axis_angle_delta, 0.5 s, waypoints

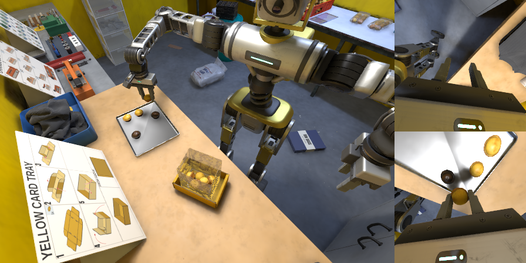R 284 -430 99, 0 0 -100, 40 -91 0, 36. L 287 341 212, 0 0 -100, 99 16 0, 44. Base. Camera 669 180 689, -47 -40 -79, -60 80 -4

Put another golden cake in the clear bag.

right position: 2.0 5.5 1.5; gripper: 3.6
left position: 0.0 0.0 0.0
